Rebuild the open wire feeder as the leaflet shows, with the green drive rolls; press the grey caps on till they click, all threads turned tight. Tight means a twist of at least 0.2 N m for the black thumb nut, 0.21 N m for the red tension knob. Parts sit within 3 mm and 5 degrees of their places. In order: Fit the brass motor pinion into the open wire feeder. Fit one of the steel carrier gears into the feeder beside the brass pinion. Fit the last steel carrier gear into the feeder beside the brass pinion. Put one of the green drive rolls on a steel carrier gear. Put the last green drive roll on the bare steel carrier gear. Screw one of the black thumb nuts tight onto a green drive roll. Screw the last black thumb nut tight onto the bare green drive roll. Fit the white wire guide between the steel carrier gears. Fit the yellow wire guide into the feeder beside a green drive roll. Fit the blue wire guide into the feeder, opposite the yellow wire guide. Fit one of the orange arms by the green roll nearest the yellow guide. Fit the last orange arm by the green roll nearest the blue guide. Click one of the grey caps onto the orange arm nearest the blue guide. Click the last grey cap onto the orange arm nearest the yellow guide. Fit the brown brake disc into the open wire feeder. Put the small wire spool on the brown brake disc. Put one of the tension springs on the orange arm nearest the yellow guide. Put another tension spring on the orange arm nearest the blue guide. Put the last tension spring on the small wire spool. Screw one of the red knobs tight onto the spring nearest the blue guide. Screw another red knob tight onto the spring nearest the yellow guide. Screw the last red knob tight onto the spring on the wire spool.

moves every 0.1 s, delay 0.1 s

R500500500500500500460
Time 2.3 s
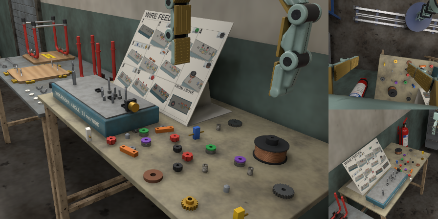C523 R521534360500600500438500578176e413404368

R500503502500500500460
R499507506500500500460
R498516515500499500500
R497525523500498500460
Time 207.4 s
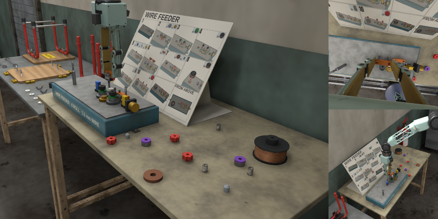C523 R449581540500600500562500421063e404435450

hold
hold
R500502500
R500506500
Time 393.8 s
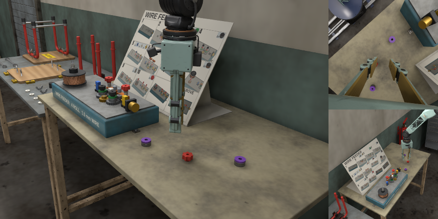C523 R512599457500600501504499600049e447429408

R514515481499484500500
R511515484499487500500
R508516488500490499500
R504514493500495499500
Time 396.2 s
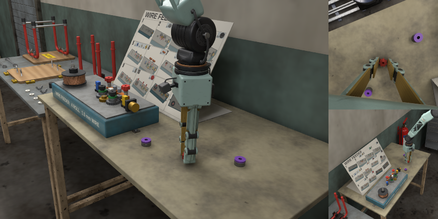C523 R517616450500600500482500598029e457439408

hold
hold
hold
R500493500
R499485501500499500500
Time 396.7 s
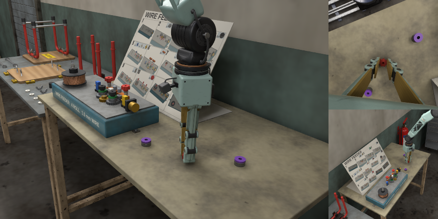C523 R517616450500600500482500598028e457439408

R497471503500497500500
R494461507499495500500
R487456514499490501500
R482459521499485501500
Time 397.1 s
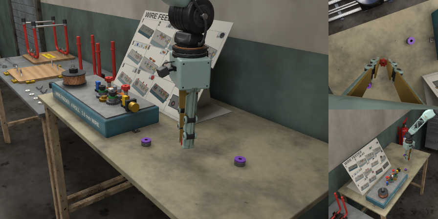C523 R514601453501600501474500596028e449429406

R478469524499482501500
R477479525499480501500
R477488526500480501500
R477492526500481501500
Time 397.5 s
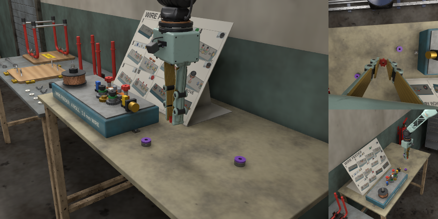C523 R505591463501600499448501585028e439423410

R477493525501481501500
R477494526501480501500
R477494525501481501500
R477494526500481501500
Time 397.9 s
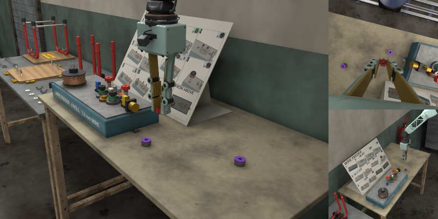C523 R495588473501600500426501567028e433422415

R477493525500481501500
R477494525500481501500
R476494525501480501500
R477494525501480500500
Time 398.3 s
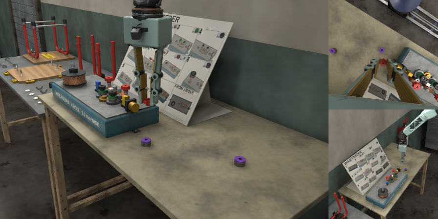C523 R483585485500600500408501540028e426421420

R477494526501481500500
R477495526500481501500
R477495525500481501500
R477494525501481501500
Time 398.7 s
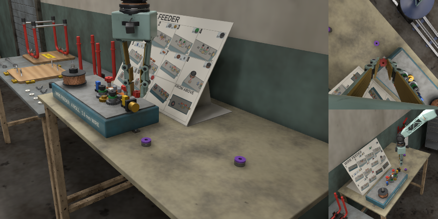C523 R475583495500600499401501516028e420420426

R476493525501481501500
R476494526501481501500
R477495525500481500500
R477494525500480500500
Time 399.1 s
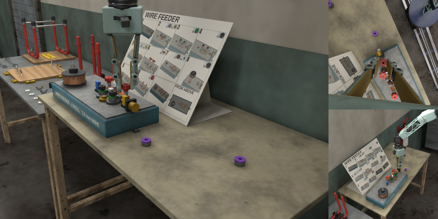C523 R463580506501600499401501484028e413420431

R477494525501480501500
R477494526501481501500
R477494525501481501500
R477494525501481501500
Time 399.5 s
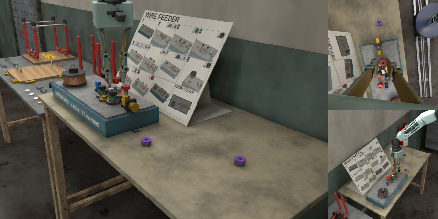C523 R454578516500600500409500459028e407421435

R477494525501481500500
R477494526501481500500
R476493526500481500500
R477494525500481501500
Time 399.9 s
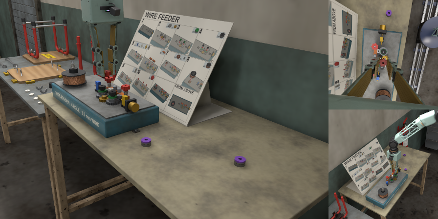C523 R444575526501600500424500435028e400422440

R477494526501480501500
R477495525501480501500
R477494525501481501500
R477495525501481500500
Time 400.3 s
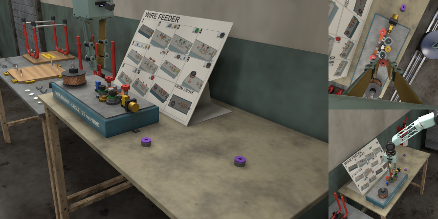C523 R434573537500600500446500416028e395425445

R477494525501481500500
R476494526501481500500
R477494525500481501500
R477494526500481501500
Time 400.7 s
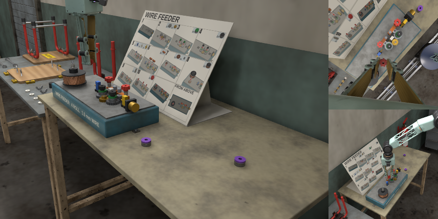C523 R424570547500600500472500404028e389428450

R477495525501481501500
R476494526501480500500
R477494525501480500500
R477495526501481500500
